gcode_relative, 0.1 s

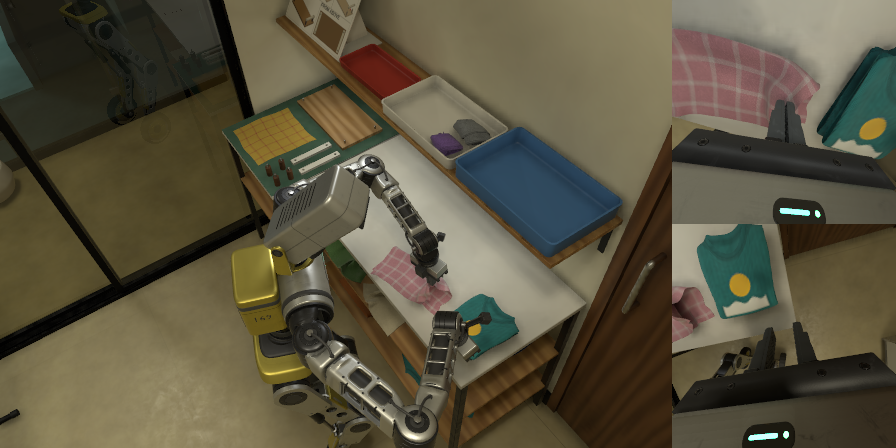R 435 -200 942, 32 12 -94, 34 -94 0, 26. L 434 103 834, 11 1 -99, 52 -85 5, 2. Base. Camera 103 -870 2331, 4 65 -76, 98 -18 -11

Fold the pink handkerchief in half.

T2 G91 G1 X0.0 Y0.0 Z0.0 A0.0 B0.0 C0.0 S0.0
